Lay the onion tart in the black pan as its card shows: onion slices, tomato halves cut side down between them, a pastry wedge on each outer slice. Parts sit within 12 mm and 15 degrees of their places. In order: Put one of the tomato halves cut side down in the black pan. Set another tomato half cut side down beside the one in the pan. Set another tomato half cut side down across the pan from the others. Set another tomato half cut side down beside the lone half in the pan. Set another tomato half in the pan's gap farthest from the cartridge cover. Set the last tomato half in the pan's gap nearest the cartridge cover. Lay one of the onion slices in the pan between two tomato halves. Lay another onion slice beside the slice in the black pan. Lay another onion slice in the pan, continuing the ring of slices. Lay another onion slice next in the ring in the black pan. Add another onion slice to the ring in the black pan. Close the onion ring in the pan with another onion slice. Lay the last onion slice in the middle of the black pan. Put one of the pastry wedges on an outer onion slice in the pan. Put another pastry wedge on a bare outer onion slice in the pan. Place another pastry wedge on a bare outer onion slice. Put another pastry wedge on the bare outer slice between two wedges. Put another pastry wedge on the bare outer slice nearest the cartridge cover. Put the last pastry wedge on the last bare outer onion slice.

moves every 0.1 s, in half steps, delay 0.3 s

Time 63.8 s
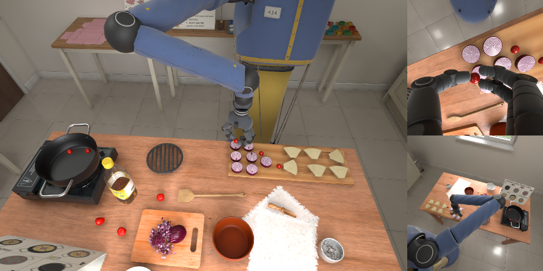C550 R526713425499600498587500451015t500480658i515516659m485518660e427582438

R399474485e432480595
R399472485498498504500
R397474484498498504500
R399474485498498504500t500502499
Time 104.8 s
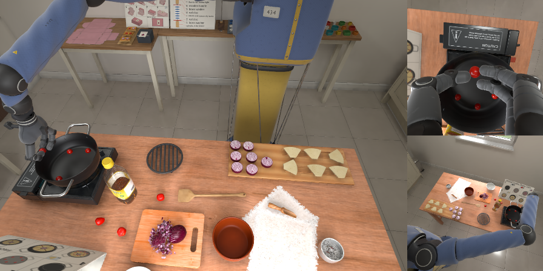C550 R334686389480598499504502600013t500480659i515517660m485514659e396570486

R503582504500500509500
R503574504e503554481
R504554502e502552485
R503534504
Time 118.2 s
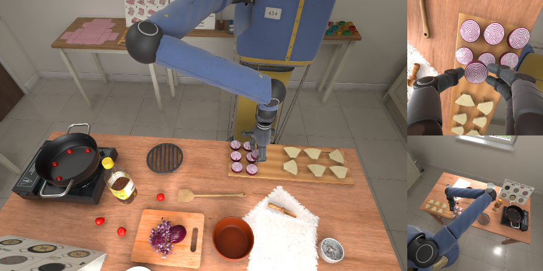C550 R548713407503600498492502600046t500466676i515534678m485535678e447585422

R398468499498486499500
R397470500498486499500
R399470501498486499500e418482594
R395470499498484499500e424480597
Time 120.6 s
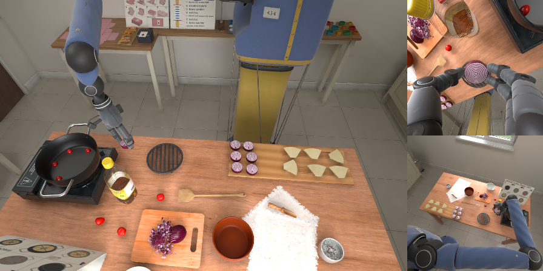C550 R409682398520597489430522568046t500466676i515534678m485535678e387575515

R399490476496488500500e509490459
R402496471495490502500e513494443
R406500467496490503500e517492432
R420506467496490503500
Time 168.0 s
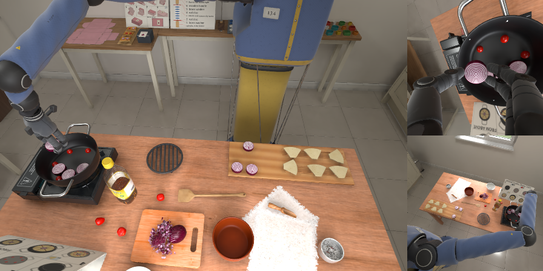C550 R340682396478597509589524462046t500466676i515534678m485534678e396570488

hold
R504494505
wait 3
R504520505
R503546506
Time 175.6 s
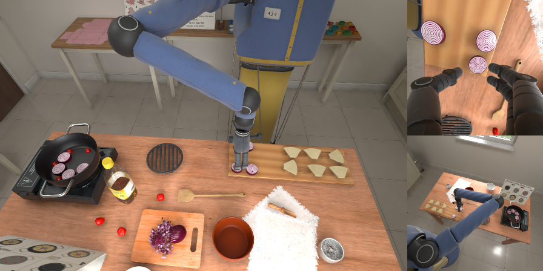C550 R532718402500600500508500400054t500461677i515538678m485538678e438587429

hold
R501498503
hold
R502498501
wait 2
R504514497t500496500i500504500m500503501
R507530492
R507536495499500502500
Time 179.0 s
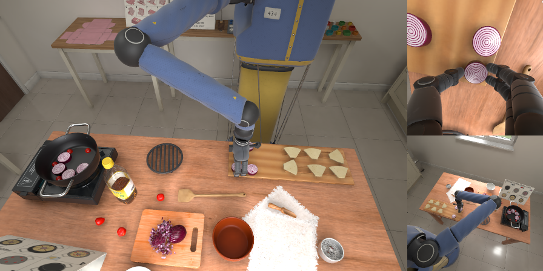C550 R532731401500600500508500400046t500465677i515533678m485535678e441594427

R482436504502498501500
R447438509504498502500
R419446515e433454559
R404456516504496500500e427460570
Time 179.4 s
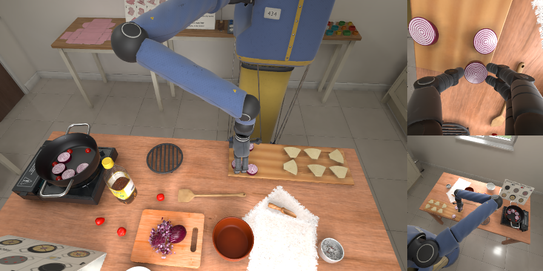C550 R530721401499600500509500400046t500465677i515533678m485534678e438589429

R400460516e433466572
R402464517505496503500
R403462515
R403466515505498503500
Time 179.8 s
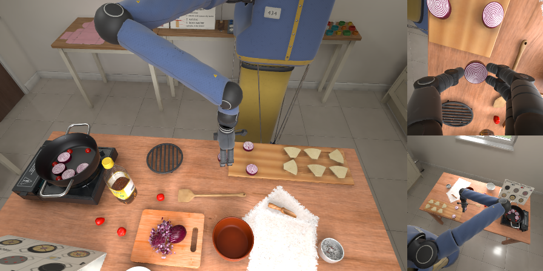C550 R510711404499600502512502401046t500465677i515533678m485534678e423580443

R400468516505496503500e447480576
R397466516505496503500e455478573
R400466516505496503500e458484573
R402468517505496503500e461490570
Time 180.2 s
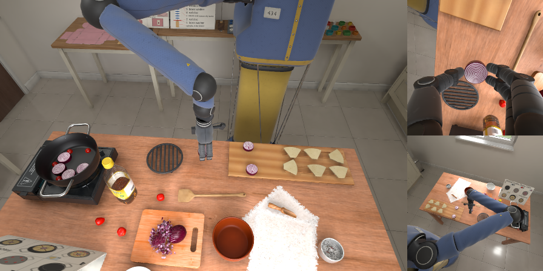C550 R488704407498600505514506401046t500465677i515533678m485534678e410575460

R400470516505496503500e465492568
R400470516505496503500e468492567
R398470515505496503500e472494562
R398470515505496503500e479494555
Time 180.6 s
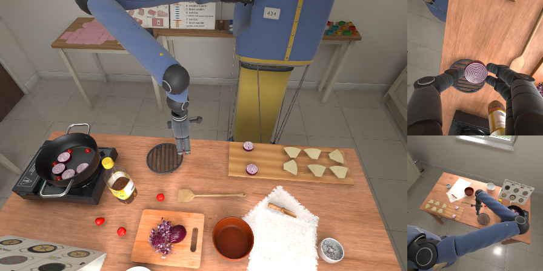C550 R466698410497600509517509402046t500465677i515533678m485534678e401572476

R397472512505496503500e482496549
R398474510505496503500e485496544
R400474507505496503500
R400474507505494503500e494488524
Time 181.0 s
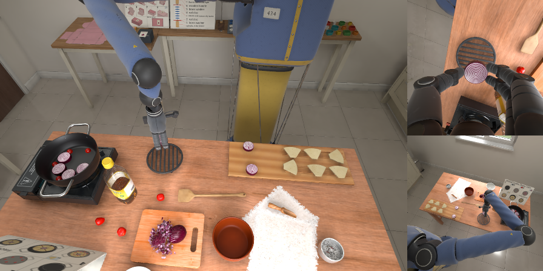C550 R442692412496599512520512403046t500465677i515533678m485534678e395570490

R397476505505494503500e498478517
R396476502504496505500e499480513
R397478500504496505500e500494504
R397480500505496503500e501496498
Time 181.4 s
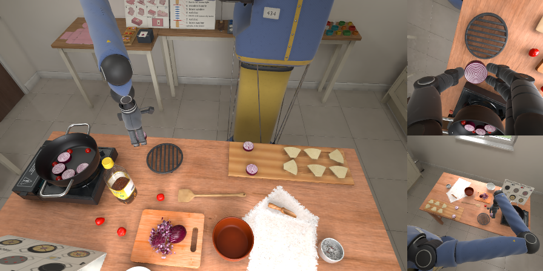C550 R420687413496599515524516404046t500465677i515533678m485534678e393567497

R395482497505496503500e504494489
R394484494504496505500e507490483
R398486490504496505500e510492474
R399486488504496505500e512496466
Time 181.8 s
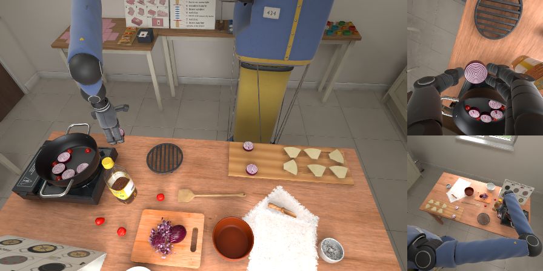C550 R396684412495598519527520406046t500465677i515533678m485534678e392565499

R399488485e514500453
R399490481503496504500e519498444
R406494480503496504500
R422496480503496504500t500506498
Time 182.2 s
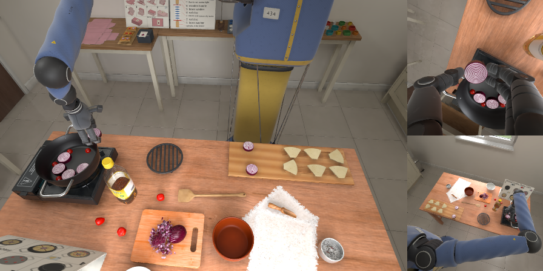C550 R373682409494597522529522407046t500465677i515533678m485534678e394563494

R444496485
R463496489503498504500
R481496494
hold
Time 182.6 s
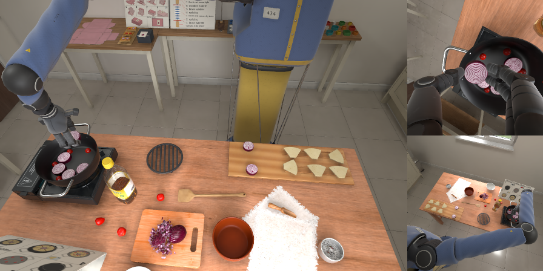C550 R355682405493597523531524408046t500466676i515533678m485535678e398564484

hold
hold
hold
hold
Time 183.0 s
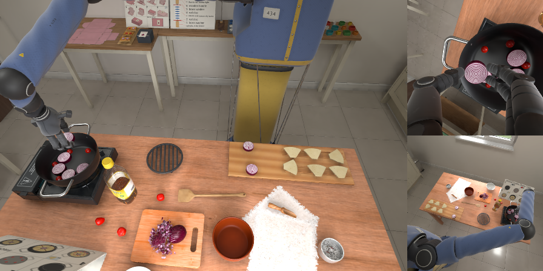C550 R352682404492597524531526408045t500466676i515533678m485535678e399565481

hold
hold
hold
R504494505
hold
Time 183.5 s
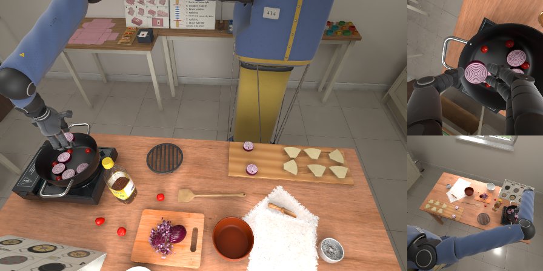C550 R352682404492597524531526408045t500466676i515533678m485535678e400565480

hold
R504496502
R504500502
R504520502502500501500
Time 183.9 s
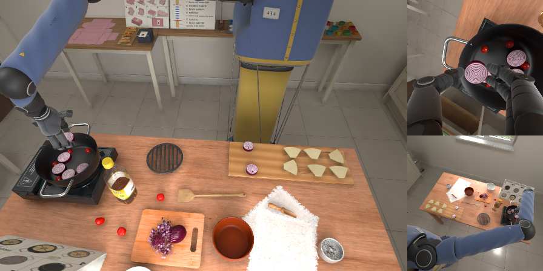C550 R352682404492597524531526408045t500466676i515533678m485535678e399565481

R504542502504500502500
R504562502
R504570502502498501500e513542459
R502562505502500501500
R504546502
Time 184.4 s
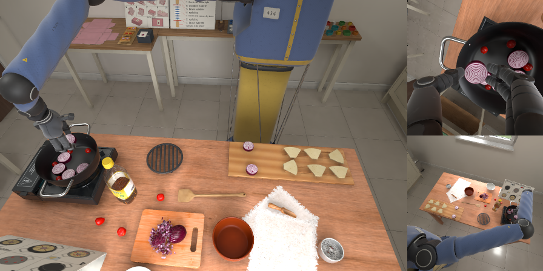C550 R352689404491596526531527409045t500466676i515533678m485535678e400569477

R504532505
R504522505
R504510502
R504504502
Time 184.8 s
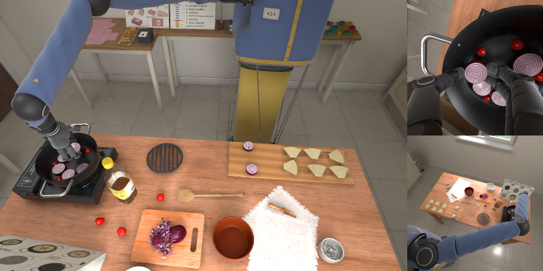C550 R352702404491596527531529409045t500466676i515533678m485535678e402575474

hold
hold
Rt500504499i500496499m500498500
R504498502t500501500i500499500m500499500
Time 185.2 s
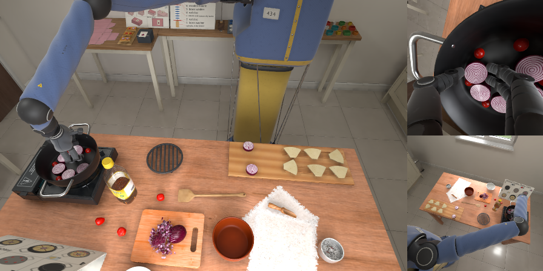C550 R352705404491596527531528409045t500466676i515533678m485534678e401576473

Rt500499500i500501500m500501500
Rt500498500i500503500m500502500
Rt500497500i500504500m500504500
Rm500504500
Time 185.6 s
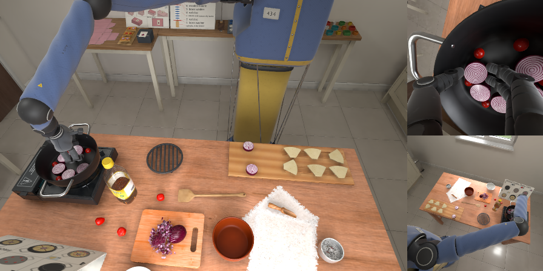C550 R352705404491596527531528409047t500464677i515533678m485534678e401576473

Rm500504500
Ri500503501
Ri500504501m500504501
hold
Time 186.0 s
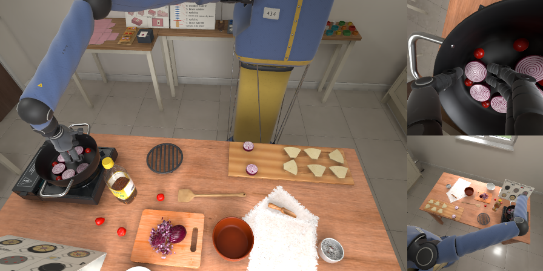C550 R352705404491596527531528409053t500461676i515536678m485537678e401576473

R504496502
R504490502
R503480504i500504500m500503500
R503460504i500502500m500499500
R507438504i500500499
R519418503i500499500e503466504
R535410508500500500500i500499500m500499500e499458513
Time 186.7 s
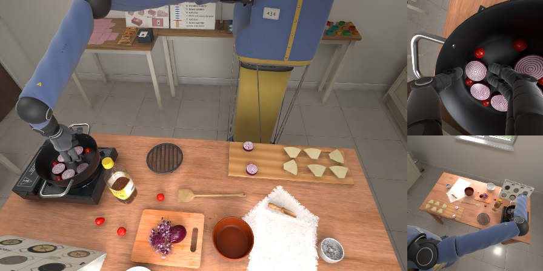C550 R352703404491596527531528409056t500461676i515539679m485540678e401574475

R566430509498502499500t500499500e493468526
R593460513498502499500e490482531
R605480512498502499500e492488523
R610490512e495492518
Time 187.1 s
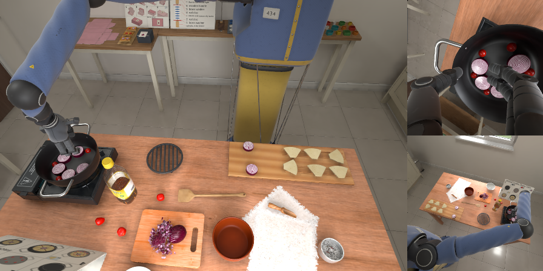C550 R357686405490596525531527409055t500461676i515539678m485539678e399564483

R612494512497502496500e495496513
R612496512497502496500e495500513
R611498513496504498500e496504507
R611500513496504498500e497504505
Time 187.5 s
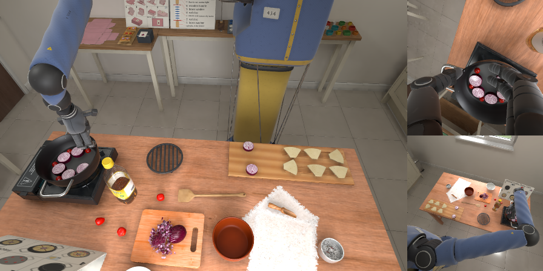C550 R380682407490597524530525408055t500460676i515539678m485539678e396561490

R610504512496502495500e499504502
R613506510496502495500
R613506510496504495500
R612510507496504495500
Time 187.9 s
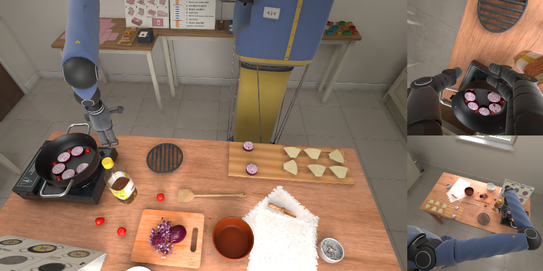C550 R403682410491597521529523407055t500460676i515539678m485538678e395560493

R613512503496504495500e509502475
R611514502496502498500
R610516499495502497500
R610520499496504495500
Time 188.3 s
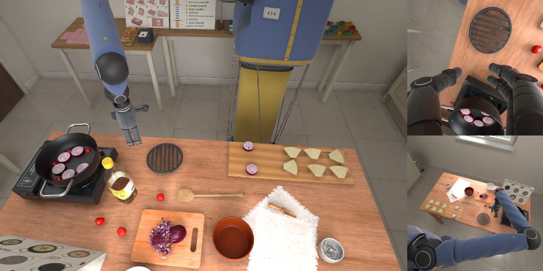C550 R427684411493598517527519406055t500460676i515539678m485538678e396561490

R608520498496504495500e519504453
R609522496495502497500
R611522493495502497500
R611524493495504497500
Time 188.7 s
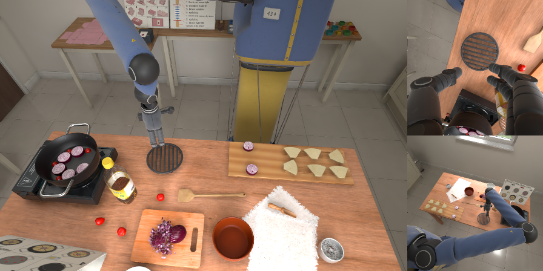C550 R450688411494599515525516405055t500460676i515538678m485538678e400561480

R608524491493504496500e533512440
R606526490e535512437
R608526491496502495500e537516436
R609528489495502497500
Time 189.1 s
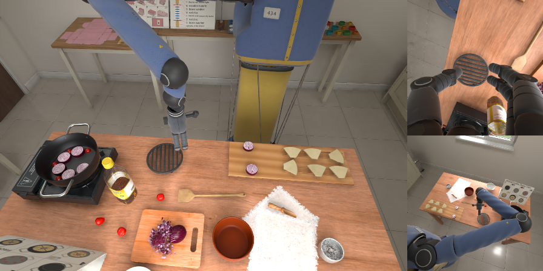C550 R473694410495599511523512403055t500460676i515538678m485538678e408563466

R605528487495502497500
R605530487495502497500e548526433
R603530486495504497500e556524432
R604530485495502497500e560528433
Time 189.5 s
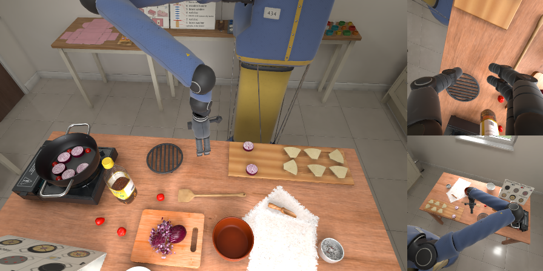C550 R496700407496600508522509403055t500460676i515538678m485538678e419567449

R604532485495502497500e564534435
R604532485495502497500e567536436
R603532484495502497500e567536441
R600532484495502497500e569538445
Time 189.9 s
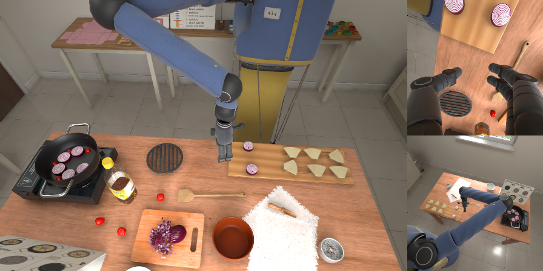C550 R518707404498600505520506402055t500460676i515538678m485538678e434572433

R586528486e559532455
R568524489496502498500e548530467
R548514492e529520480
R532508495496500498500e518512487
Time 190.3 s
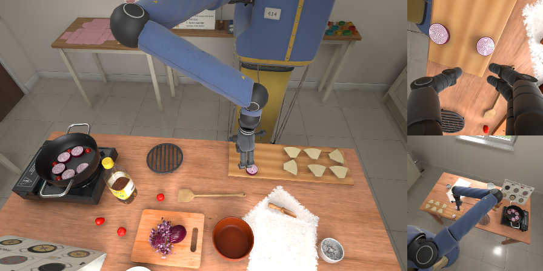C550 R540715400499600502519503402055t500460676i515538678m485538678e450579420

R517502498e507504495
Re496508503
hold
hold
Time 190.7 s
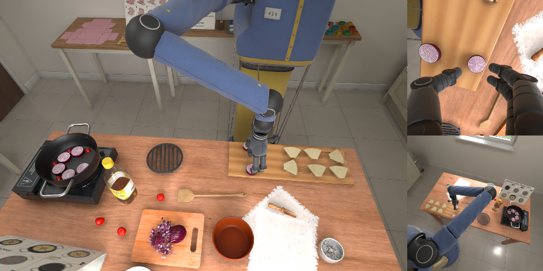C550 R549718398500600501518501402055t500460676i515538678m485538678e456581416

hold
hold
hold
R502514501t500497500i500503500m500503500
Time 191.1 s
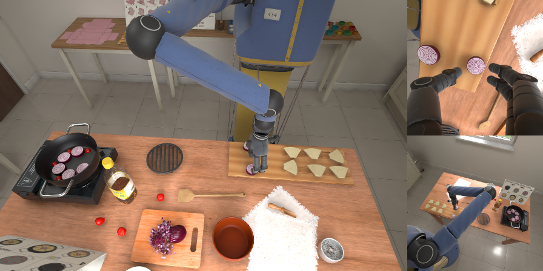C550 R549718398500600500518500402055t500460676i515538678m485538678e456582417

R502530501
R502536501497500501500t500497500e505526496
R502534501e505520496
R502530501
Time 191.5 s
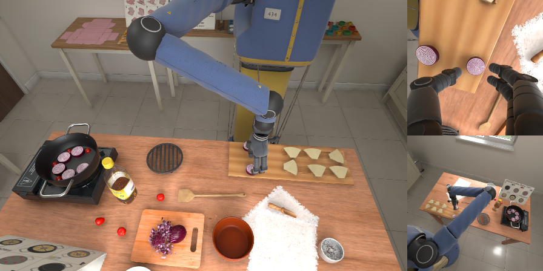C550 R549722398500600501518501402059t500458676i515540678m485540678e456584416

R503528504
R502516501
R502508501
R502502501
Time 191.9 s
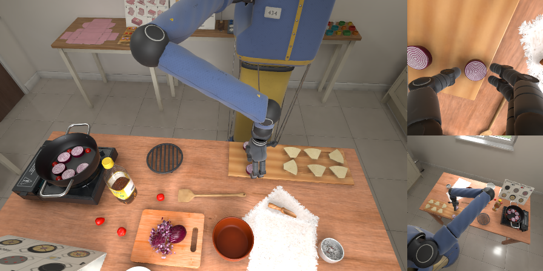C550 R549729398500600500518500402061t500457676i515541678m485541678e457589416

hold
hold
Rt500504500i500496500m500496500
Rt500507500i500494500m500494500
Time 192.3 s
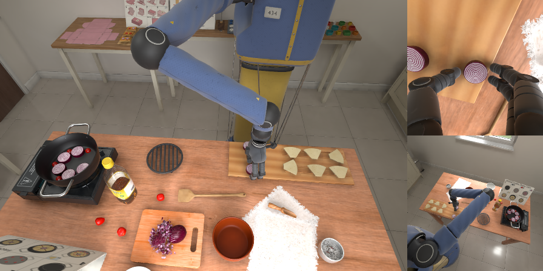C550 R549731398500600499518499402061t500457676i515541678m485541678e457590416

Rt500503500i500497500m500497500
Rt500502500i500497500m500497500
Rt500505500i500494500m500495500
Rt500505500
Rt500505500m500495500
Rt500502499i500498499m500498499
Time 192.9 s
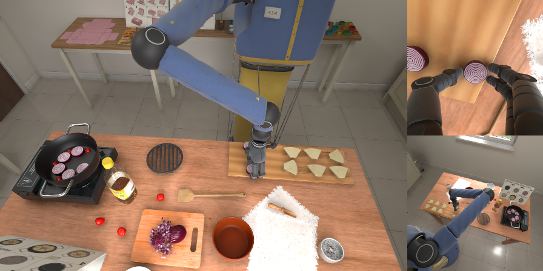C550 R549731398500600499518499402052t500462677i515536678m485536678e457590416

Rt500505499i500496499m500496499
hold
Rt500506499i500496499m500496499
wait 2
R504488502
R504478502500502500500
R502458501500504500500
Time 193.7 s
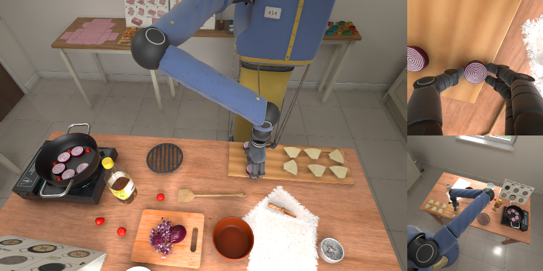C550 R549731398500600499518499402046t500465677i515533678m485534678e457590416

R495442504501508498500e483464511
R461438508503512499500e451458530
R423446510503512499500e421464552
R402454512502514496500e401472571
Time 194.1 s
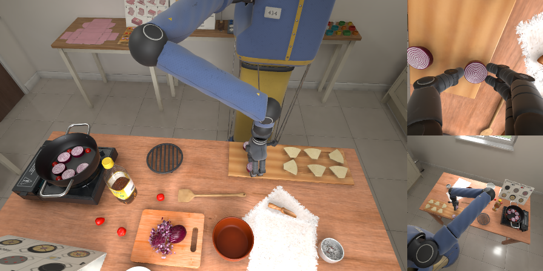C550 R548723398500600499515499401046t500465677i515533678m485534678e455584417

R396462511502514496500e403472577
R397468514503514499500e409478578
R397468512503516499500e413484582
R399470513503518499500e419486585
